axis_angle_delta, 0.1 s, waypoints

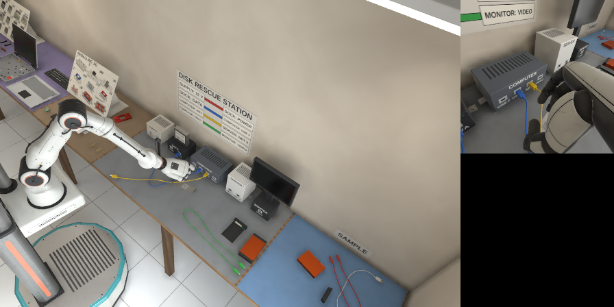R 683 -239 101, 39 27 -88, 60 -80 2, 20, tips 24 37 155, 24 96 157, 9 62 105, -14 57 94, -30 56 84. Base. Camera -63 -1170 1550, 53 43 -73, 71 -69 11

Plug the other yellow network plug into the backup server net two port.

position: 0.1 0.0 0.0; rotation: 0.99 0.09 0.09 0.2; gripper: 2.0; thumb: 0.0 0.0 0.0; index: 0.0 0.0 0.0; middle: 0.0 0.0 0.0; ring: 0.0 0.0 0.0; little: 0.0 -0.1 -0.1
base: 0.0 -0.1 0.0
